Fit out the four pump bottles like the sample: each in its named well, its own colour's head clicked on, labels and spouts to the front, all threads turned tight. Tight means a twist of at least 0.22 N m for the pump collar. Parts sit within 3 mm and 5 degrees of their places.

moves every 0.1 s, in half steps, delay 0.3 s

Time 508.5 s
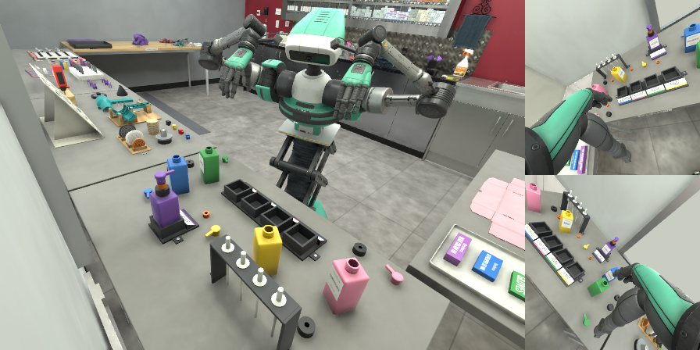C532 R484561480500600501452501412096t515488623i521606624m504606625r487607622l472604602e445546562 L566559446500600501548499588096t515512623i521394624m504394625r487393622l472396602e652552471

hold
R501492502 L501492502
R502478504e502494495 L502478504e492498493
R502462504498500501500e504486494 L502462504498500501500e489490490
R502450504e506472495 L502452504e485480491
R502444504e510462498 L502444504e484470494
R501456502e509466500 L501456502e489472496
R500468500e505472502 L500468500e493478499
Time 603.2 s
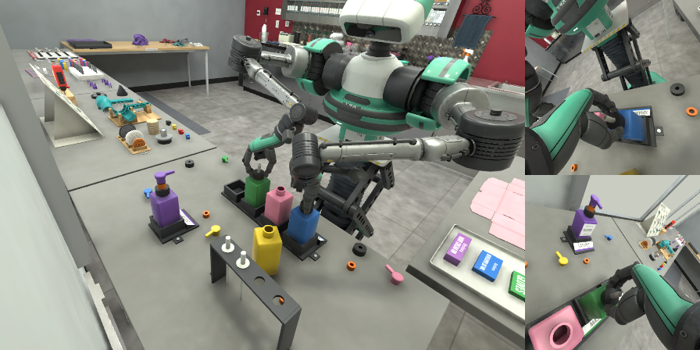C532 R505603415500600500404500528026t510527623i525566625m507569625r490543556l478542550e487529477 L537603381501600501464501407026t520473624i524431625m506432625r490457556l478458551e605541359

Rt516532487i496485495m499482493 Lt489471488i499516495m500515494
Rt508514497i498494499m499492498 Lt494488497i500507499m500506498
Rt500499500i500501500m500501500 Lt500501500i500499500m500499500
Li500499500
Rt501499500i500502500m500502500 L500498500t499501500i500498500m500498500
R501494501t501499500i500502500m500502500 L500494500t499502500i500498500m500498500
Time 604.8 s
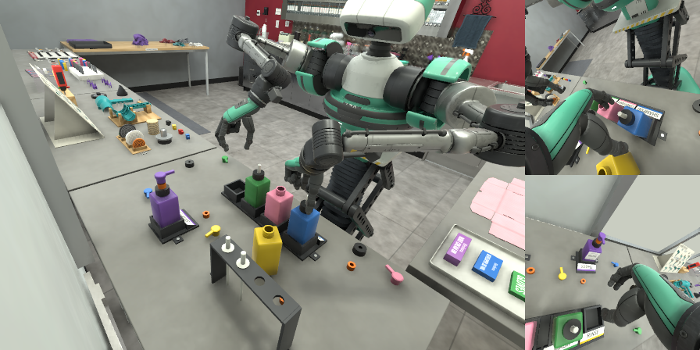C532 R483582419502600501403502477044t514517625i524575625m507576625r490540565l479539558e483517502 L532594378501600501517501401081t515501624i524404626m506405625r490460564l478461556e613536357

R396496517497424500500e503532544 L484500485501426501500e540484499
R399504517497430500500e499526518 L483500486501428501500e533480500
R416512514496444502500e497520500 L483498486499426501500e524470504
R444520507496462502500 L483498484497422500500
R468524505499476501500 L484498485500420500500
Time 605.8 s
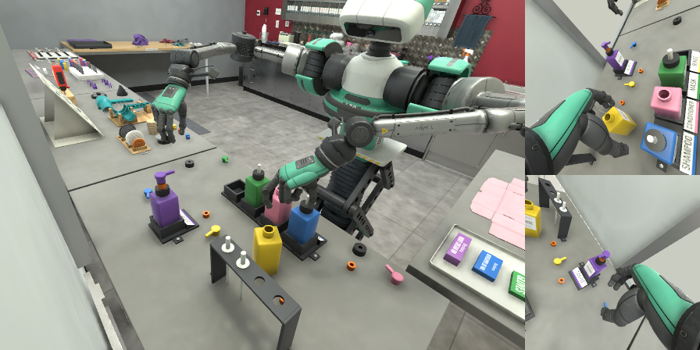C532 R441582427501600501469501405043t515518624i524575625m507576625r490540566l479539559e482530527 L523594370501600501600499498083t515502624i524404626m506404625r490460566l479461559e629525356

Re501500499 L477506478499400499500e420528507
L475506480499400499500e411532513
L478510479500400500500e402516526
L478512482499404499500
L481518485499408499500
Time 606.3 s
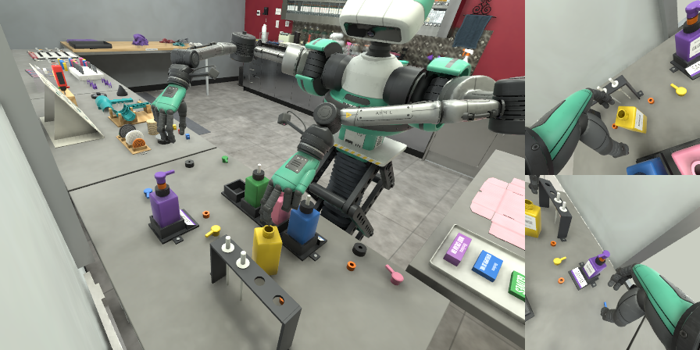C532 R441583427501600500469501405043t515518624i524575625m507576625r490540566l479539559e482530527 L517595365500600501561499580083t515502624i524404626m506404625r490460566l478461560e614524358

L486518489499428499500e425516536
L491522492499452499500e447508530
L496514496500474500500
L500506500
hold
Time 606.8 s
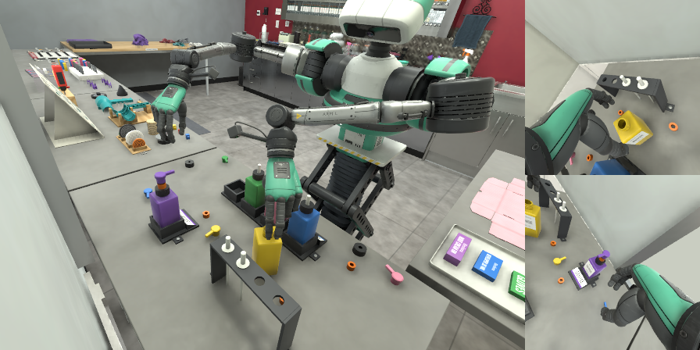C532 R441583427501600500469501405043t515518624i524575625m507576625r490540566l479539559e482530527 L512599360500600500488500599083t515502624i524405626m506404625r490460566l478461560e591528366

hold
hold
L501508501t500494500i500503500m500504500
L504520501499500499500m500505500
L504534501t500494500i500503500m500505500
L501542501t500494500i500503500m500505500
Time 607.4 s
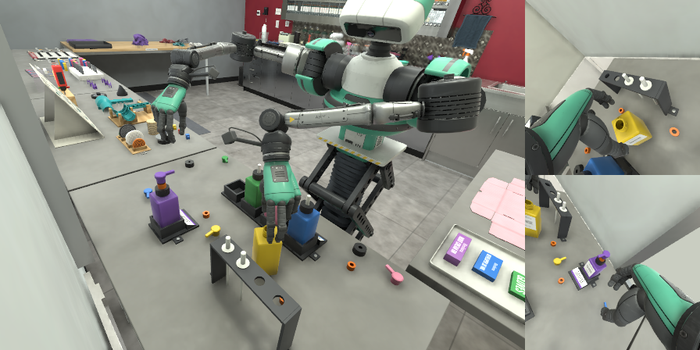C532 R441582427501600500469501405043t515518624i524575625m507576625r490540566l479539559e482530527 L511601360500600500481500598083t515502624i524405626m506404625r490460566l478461560e588529368

L500544500t500494500i500503500m500505500
L500538500t500495500i500503500m500505500
L501528499t500495500i500503500m500505500
L501518499t500495500i500503500m500505500
L500510500i500503500m500505500
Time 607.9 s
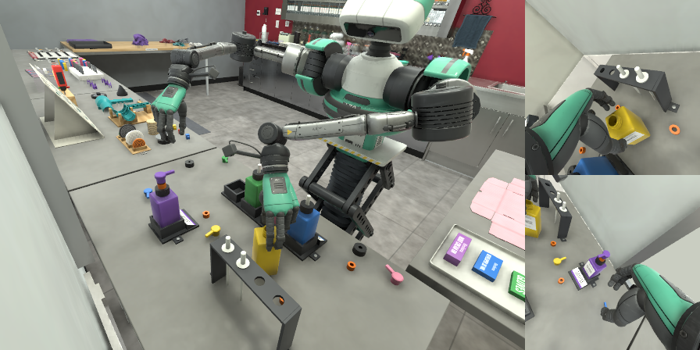C532 R441582427501600500469501405043t515518624i524575625m507576625r490540566l479539559e482530527 L512609360501600500481500598067t515493624i524409626m506412625r490460566l478461560e586534368

Lt500496500i500503500m500505500
L501502501t500501500i500503500m501500500
Li500504500
Lm500499500
Li500504500
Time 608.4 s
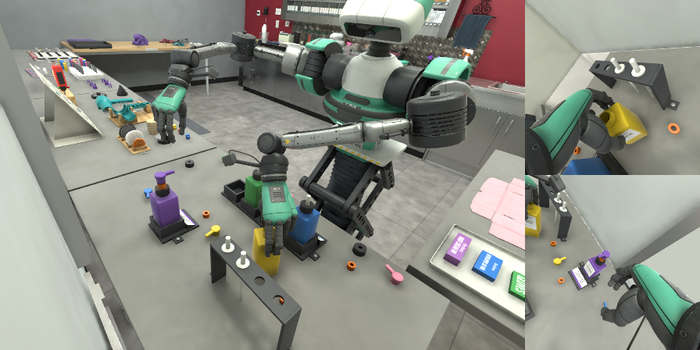C532 R441582427501600500469501405043t515518624i524575625m507576625r490540566l479539559e482530527 L512614360501600500481500598057t515488624i524414626m506418626r490460566l478461560e586537369

Li500504500
Lt500498500i500500499m500501499
Lt500489500i500503500m500505499r500500499l501499499
Lt501481498i499507499m500509498r500500497l501500497
Lt501477497i499511499m500511498l501500497
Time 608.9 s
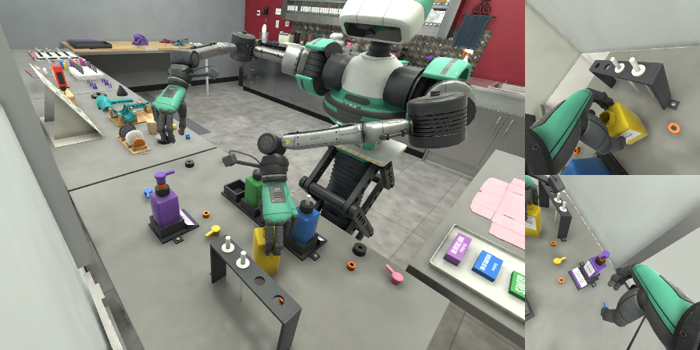C532 R441582427501600500469501405043t515518624i524575625m507576625r490540566l479539559e482530527 L512614360501600500481500598057t515490624i524419626m506417626r490460566l478461560e586537368

Lt501479497r500500497l501500497
Lt501478496i499512499m500512498r500500497l501499497
hold
Lr500500497l500500498
L499482501500502500500l500500498e499482501
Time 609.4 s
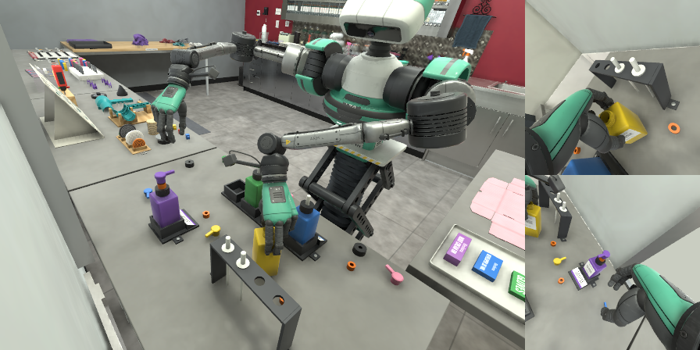C532 R441582427501600500469501405043t515518624i524575625m507576625r490540566l479539559e482530527 L512614360501600500481500598053t515487624i524419625m506419625r490460563l479461557e586537368

L497452506r500499497l500500498
L492416526500510500500
L483390553501520499500r500499498l500499498
L475380579501530499500e498440514
L469384597500538500500e488442522
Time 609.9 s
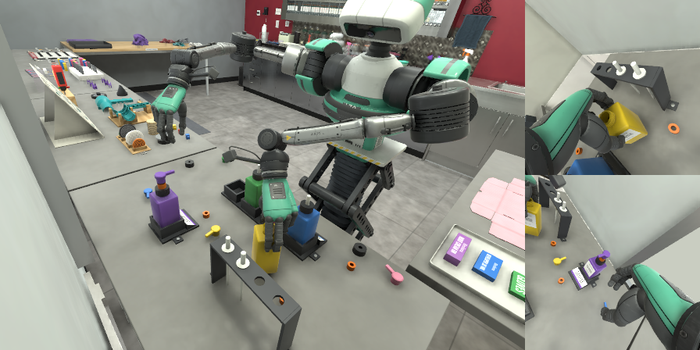C532 R441583427501600500469501405043t515518624i524575625m507576625r490540566l479539559e482530527 L512610361501600500482500598052t515487624i523419625m507419625r490460559l479460553e586533368

L466394609500542500500r500499499l500499499e482446530
L464406614501546499500e477452536
L460418621501550499500e473460540
L458430629501552499500t502478497r499498499e466466548
L457454636500554500500
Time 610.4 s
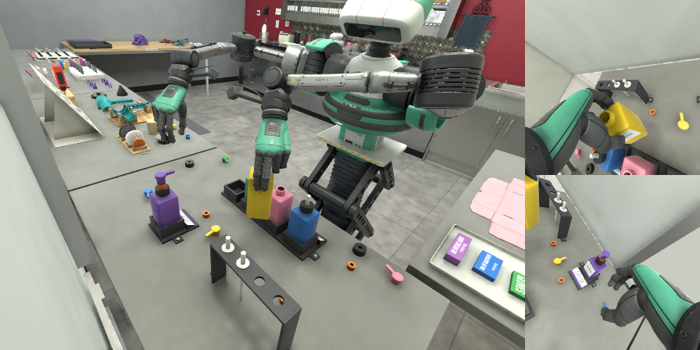C532 R441582427501600500469501405043t515518624i524575625m507576625r490540566l479539559e482530527 L505581382500600500510500599052t515487624i523419625m507419625r490459557l478459551e585519373

L456486637501556501500
L458532626501550501500
L466580603501542499500e450568527
L477618571501530499500e456618508
L486636541501518501500e470644499
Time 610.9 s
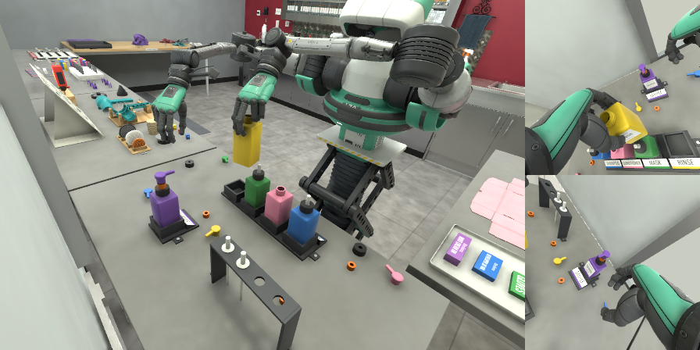C532 R441582427501600500469501405043t515518624i524575625m507576625r490540566l479539559e482530527 L494566416501600500556500583052t515487625i523419625m506419625r490457555l478458550e576512385

L493624519e487630499
L499594504501502501500e500596500
L503556500e504558498
L501524499
hold
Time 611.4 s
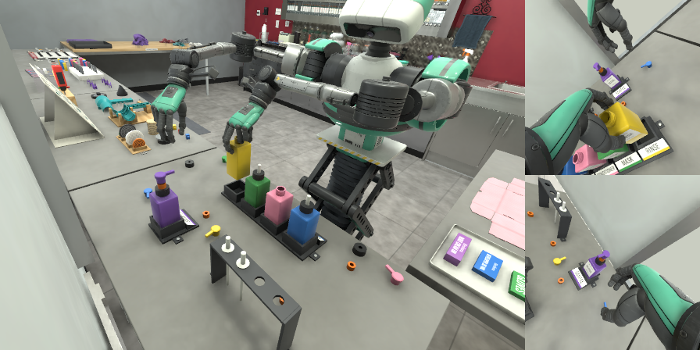C532 R441582427501600500469501405043t515518624i524575625m507576625r490540566l479539559e482530527 L488593434502600500574499567052t515487625i523419625m506419625r490457555l478458550e566539389

hold
hold
hold
hold
hold
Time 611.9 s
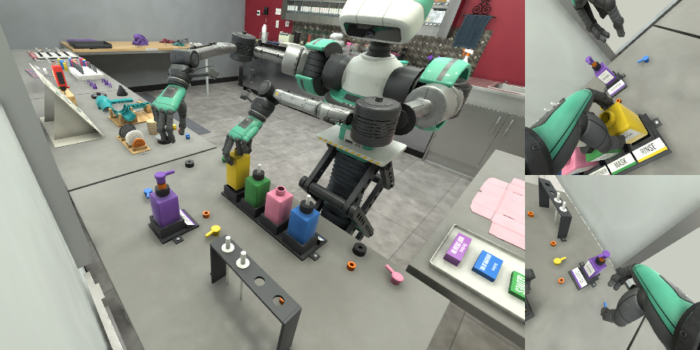C532 R441582427501600500469501405043t515518624i524575625m507576625r490540566l479539559e482530527 L488601434502600500574499567052t515487625i523419625m506419625r490457555l478458550e567547389

L504502501
L507508501500500503500
L504510501
L503510500
L501510501e503514500
L500512500e503518500
L500512500e501516501
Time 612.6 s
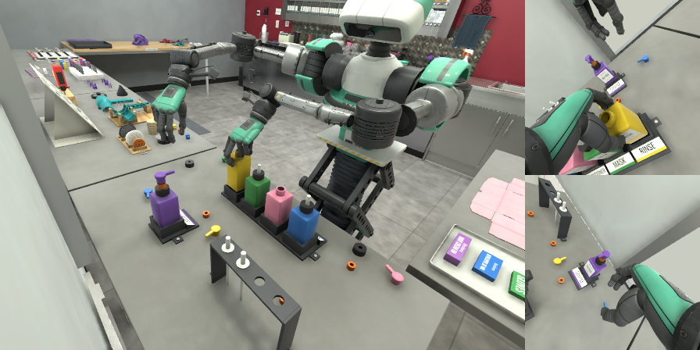C532 R441582427501600500469501405043t515518624i524575625m507576625r490540566l479539559e482530527 L489602434500600500574500567052t515487625i523419625m506419625r490457555l478458550e567547388

L500510500e501514501
L500510500e501512501
L500510500e503512500
L500510500e503512500
L501510499
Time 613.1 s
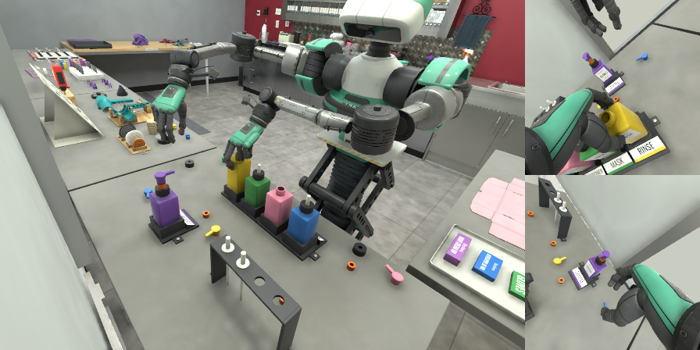C532 R441582427501600500469501405043t515518624i524575625m507576625r490540566l479539559e482530527 L489605434500600500574500567052t515487625i523419625m506419625r490457555l478458550e567551389

L501512499
L500512500
L500510500
L501510501
L501512501
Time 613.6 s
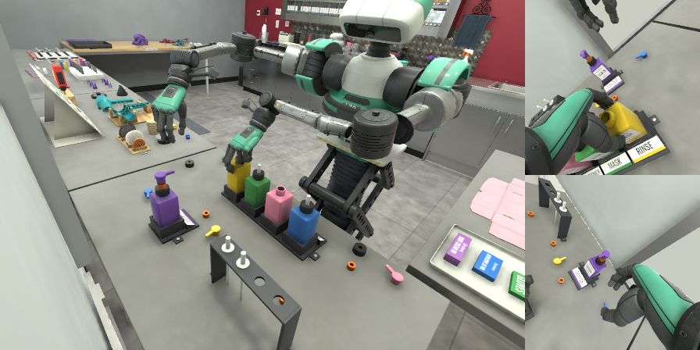C532 R441582427501600500469501405043t515518624i524575625m507576625r490540566l479539559e482530527 L489609434500600500574500567052t515487625i523419625m506419625r490457555l478458550e568554389

L500512500e503514503
L500508500e504514501
hold
hold
Rt500503500i500498500m500497500 Lt501483497i500508499m499508498
